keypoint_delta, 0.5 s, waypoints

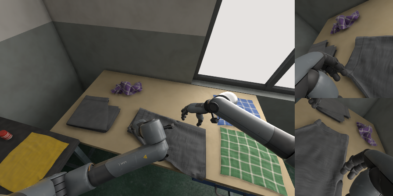R 237 604 415, 3 100 -5, -79 5 61, 64, tips 17 6 123, 27 86 125, 6 87 125, -16 87 121. L -21 599 325, 0 100 -5, 50 -4 -87, 64, tips 17 -6 123, 27 -87 125, 6 -87 124, -16 -87 121. Base. Head 5 45. Camera 1485, 0 72 70, 100 0 0

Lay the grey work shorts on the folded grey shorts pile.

R429573552504505539484497479t500501500i500500500m500499500r500499500 L591576466525504542472497479t499499500i500501500m500501500r500501500 B500500500 E501500
